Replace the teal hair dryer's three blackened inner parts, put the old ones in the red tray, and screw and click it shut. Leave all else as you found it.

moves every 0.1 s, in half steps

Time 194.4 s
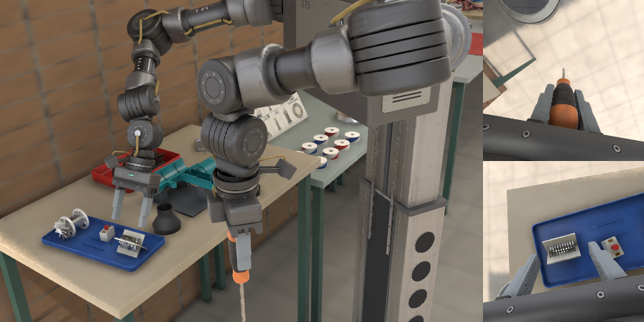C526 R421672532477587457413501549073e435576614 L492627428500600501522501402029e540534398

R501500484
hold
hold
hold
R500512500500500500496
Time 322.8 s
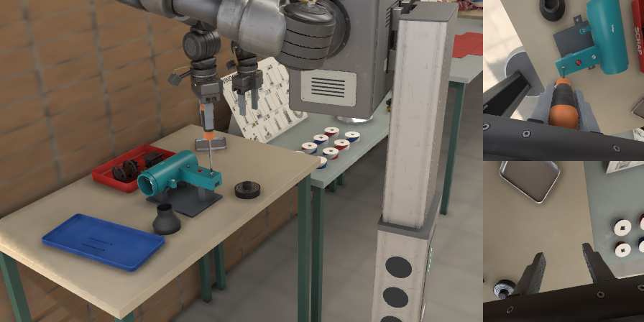C526 R498657672500600500560500580056e543559701 L470633586499600498478501598029e442533542

L501504502502624501500
L501504502502624501500
L501504502501622498500e507484504
L499504502501622498500
L502504501502622499500
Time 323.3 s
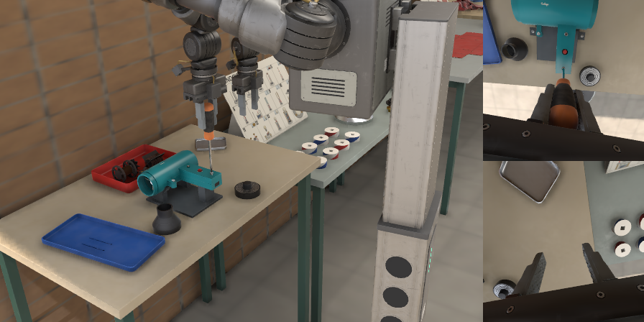C526 R498657672500600500560500580056e543559701 L471633586499600499578501562029e445528543

L502504501502624499500e509486505
L502504501500624500500
L502504501500624500500
L502504501501624498500
L502504501501624498500e510484507
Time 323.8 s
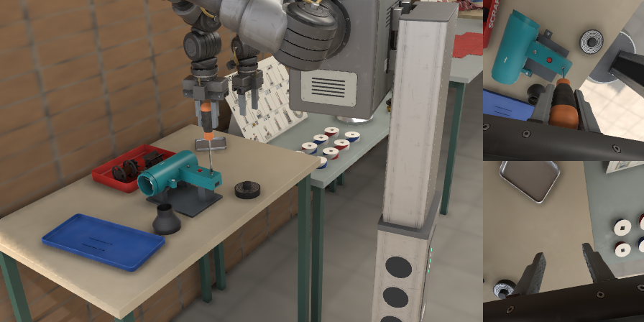C526 R498657672500600500560500580056e543559701 L471633586500600500590500456029e447524545

L501504498501622498500
L501504498502624499500
L501504498501624498500e512484508
L500504500500622500500
L500504500500624500500
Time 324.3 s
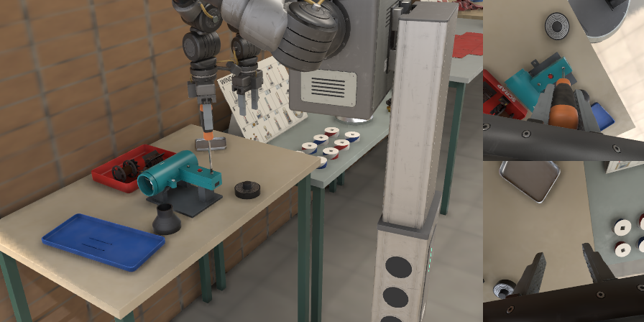C526 R498657672500600500560500580056e543559701 L471633586501600499499499400029e450519547

L500504500500616500500e514484510
L500504500500574500500
hold
hold
L498504499
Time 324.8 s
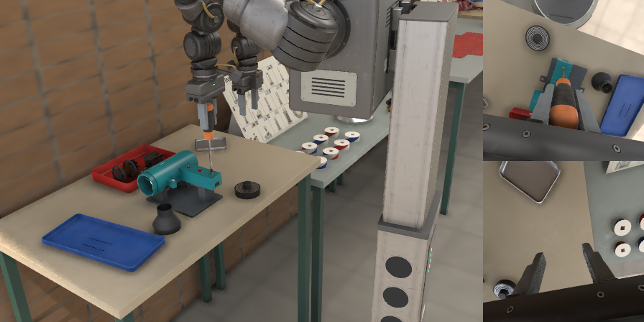C526 R498657672500600500560500580056e543559701 L471633586500600499448499415029e453517548

L498502499502500499500
L500496500502484499500
L500490500500462500500
L499490502500430500500
L501494502502398501500e490506491
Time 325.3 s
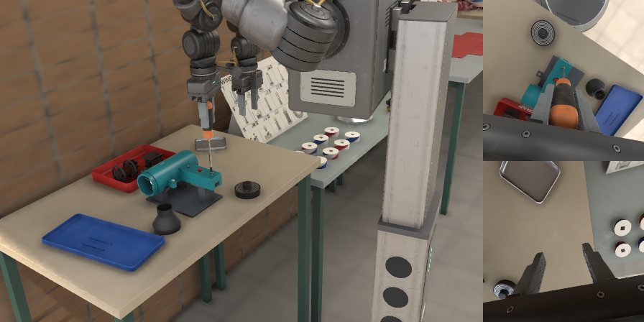C526 R498657672500600500560500580056e543559701 L471631586501600499475500403029e451517546

L502500501501384502500
L500500500500380500500
L499500502500382500500
L498500501500380500500e490514493
L500500500500380500500
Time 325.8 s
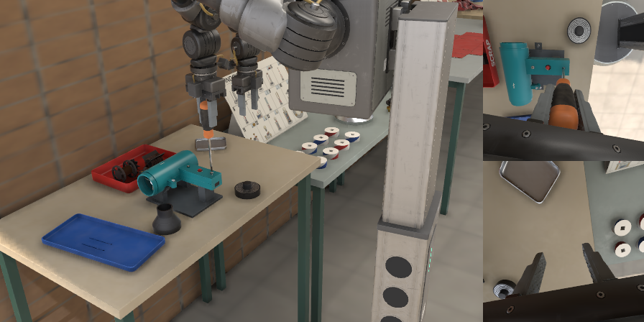C526 R498657672500600500560500580056e543559701 L471631586501600500567500426029e448521544

L500500500500380500500
L500500500499380502500e492514498
L498500499499382502500
L498500499499382502500
L500500500500380500500e493516496
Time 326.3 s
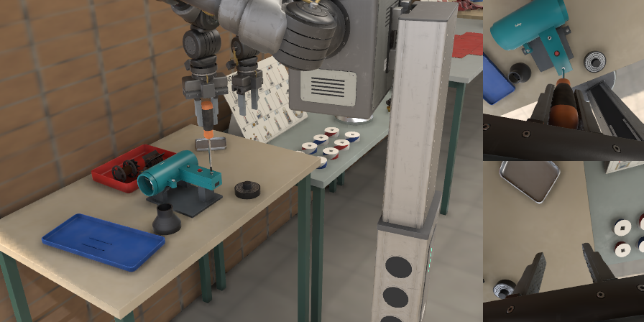C526 R498657672500600500560500580056e543559701 L471631586499600500593500538029e445526543

L500500500502378501500
L499500498500380500500
L499500498500380500500e494516498
L501500498499380502500
L501498498499380502500
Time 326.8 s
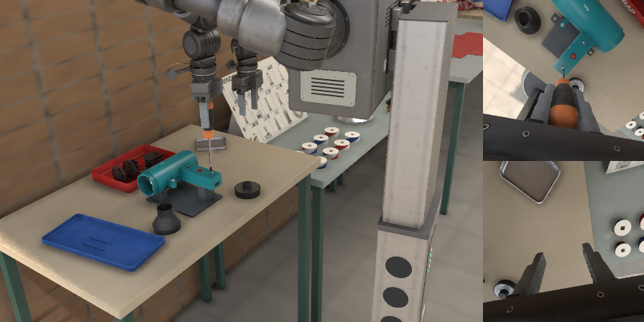C526 R498657672500600500560500580056e543559701 L470632586499600500506500600029e443530542

L501500498500380500500e493516496
L501500498500382500500
L501502496500386500500
L501506498500412500500
L500510500500450500500
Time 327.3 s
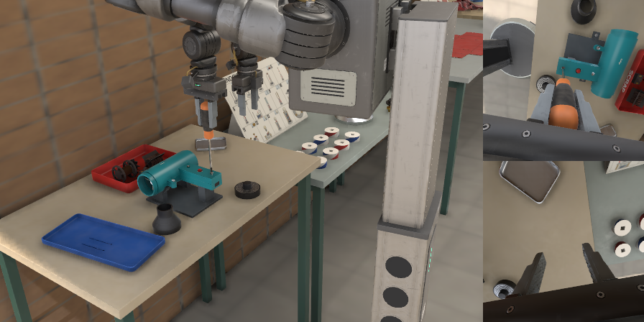C526 R498657672500600500560500580056e543559701 L470632586500600499418501557029e441536541

L502508501500506500500e501498502
L500504500502554501500
L499504502500592500500
L499504502500614500500
L499504502501622498500e508484507
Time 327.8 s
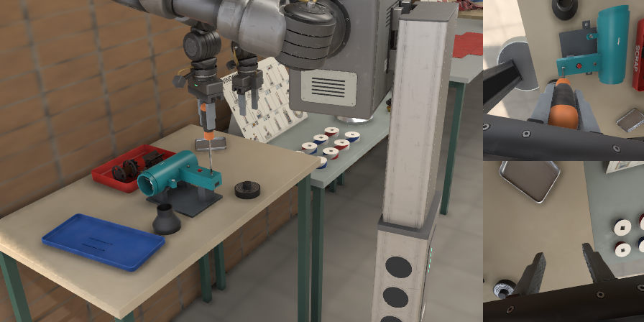C526 R498657672500600500560500580056e543559701 L471633586499600499457501590029e442534542

L499504502501622498500
L501504502502622501500
L501504502502622501500e508484507
L499504502501622498500
L501504502501624498500
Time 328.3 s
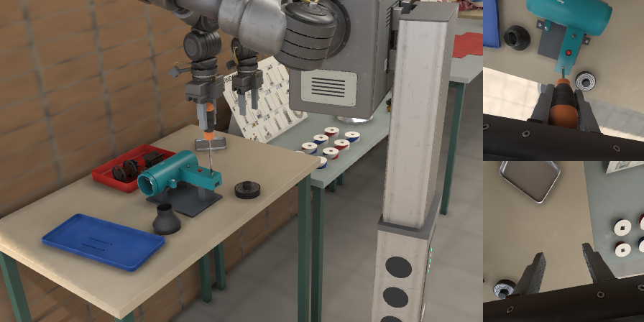C526 R498657672500600500560500580056e543559701 L471633586499600499563501578029e444529543

L502504501502624499500e509484505
L502504501502624499500
L502504501502622499500
L502504501500622500500e510484507
L502504501500622500500
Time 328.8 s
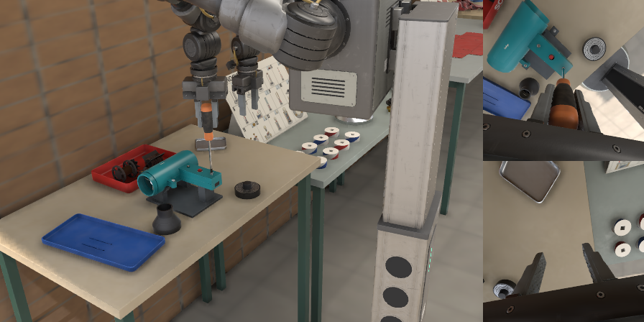C526 R498657672500600500560500580056e543559701 L471633586500600500597500477029e447524545

L502504501501622498500
L501504498501624498500e512484508
L501504498502624499500
L501504498502624499500
L500504500500624500500e515484513
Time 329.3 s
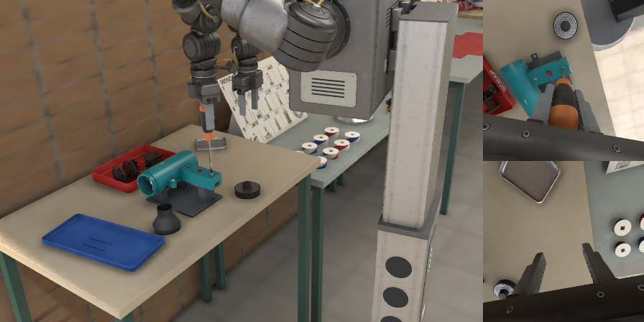C526 R498657672500600500560500580056e543559701 L471633586501600500521500402029e450520546

L500504500500624500500
L500504500500614500500
L500504500500572500500
L500504500500528500500
hold
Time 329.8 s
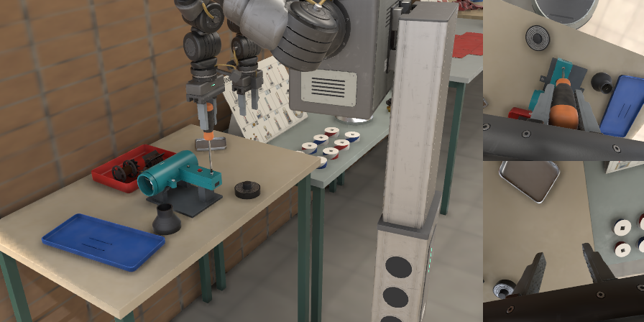C526 R498657672500600500560500580056e543559701 L471633586501600499448499415029e453517548

hold
L500496500502484499500
L500490500502462501500e498492491
L499490502500428500500e496498493
L500494500500398500500e488508490
